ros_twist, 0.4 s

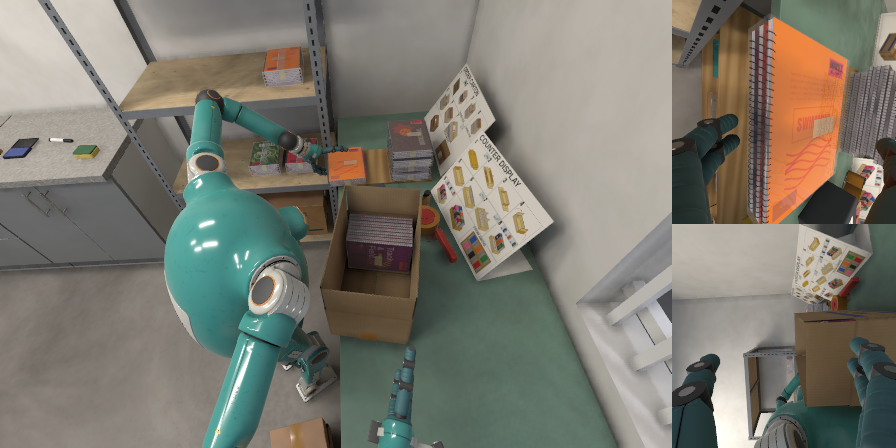R 113 -506 341, 80 60 0, 0 0 -100, 126, tips 0 -75 146, 12 74 146, -12 74 147. L 529 339 48, 64 -23 -73, 61 -42 67, 126, tips 0 95 131, 12 -54 147, -12 -54 147. Base. Camera -61 -611 1015, 32 54 -78, 80 -60 -9

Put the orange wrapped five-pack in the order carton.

right_twist: {linear: {x: 0.000, y: 0.000, z: 0.000}, angular: {x: 0.00, y: 0.00, z: 0.00}}
right_gripper: {position: 0.126}
right_thumb: {thumb_x: 0.000, thumb_y: 0.000, thumb_z: 0.000}
right_index: {index_x: 0.000, index_y: 0.000, index_z: 0.000}
right_middle: {middle_x: 0.000, middle_y: 0.000, middle_z: 0.000}
left_twist: {linear: {x: -0.010, y: 0.007, z: -0.032}, angular: {x: -0.10, y: -0.15, z: -0.01}}
left_gripper: {position: 0.109}
left_thumb: {thumb_x: 0.000, thumb_y: -0.063, thumb_z: 0.035}
left_index: {index_x: 0.000, index_y: -0.002, index_z: -0.001}
left_middle: {middle_x: 0.000, middle_y: 0.000, middle_z: -0.001}
cmd_vel: {linear: {x: 0.000, y: 0.000}, angular: {z: 0.000}}
